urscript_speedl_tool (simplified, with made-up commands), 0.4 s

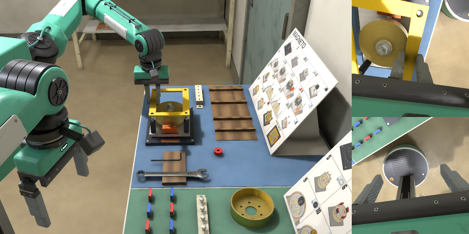R -202 446 427, 0 100 0, -31 0 -95, 110. L -91 631 1024, 0 100 0, -100 0 1, 21. Base. Camera 731, -1 57 82, 100 2 0

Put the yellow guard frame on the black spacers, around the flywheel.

right: speedl(in_tool([0.000, 0.000, 0.000, 0.00, 0.00, 0.00]), a=5)
right: rq_move(0)
left: speedl(in_tool([0.001, 0.000, 0.015, 0.00, 0.00, 0.00]), a=5)
left: rq_move(255)
set_base([0.000, 0.000, 0.000])
